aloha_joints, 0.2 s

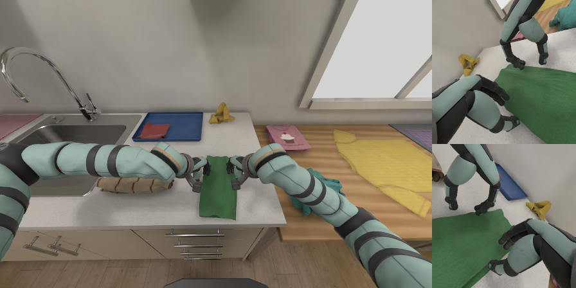R joints 48 32 -35 128 76 -121 92, 437 -58 949, -2 11 -99, 95 32 2, 31, tips 13 18 105, 18 61 105, 3 61 105. L joints 81 55 -73 129 71 -80 98, 432 43 949, -3 -11 -99, -91 42 -2, 31, tips 13 -18 104, 18 -61 105, 3 -61 105. Torso joints 234. Base. Head 0 35. Camera 153 0 1364, 73 0 -68, 0 -100 0
[1.407, 0.954, -1.270, 2.243, 1.245, -1.391, 1.717, 0.38, 0.013, -0.018, 0.104, 0.018, -0.061, 0.105, 0.003, -0.061, 0.105, 0.833, 0.566, -0.605, 2.240, 1.321, -2.104, 1.606, 0.38, 0.013, 0.018, 0.105, 0.018, 0.061, 0.105, 0.003, 0.061, 0.105, 0.234, 0.000, 0.000, 0.000, 0.000, 0.611]

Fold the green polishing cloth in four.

[1.394, 0.925, -1.279, 2.216, 1.216, -1.386, 1.714, 0.39, 0.012, -0.018, 0.104, 0.018, -0.061, 0.105, 0.003, -0.061, 0.105, 0.824, 0.544, -0.633, 2.235, 1.282, -2.096, 1.609, 0.39, 0.013, 0.018, 0.105, 0.018, 0.061, 0.105, 0.003, 0.062, 0.106, 0.234, 0.000, 0.000, 0.000, 0.001, 0.611]
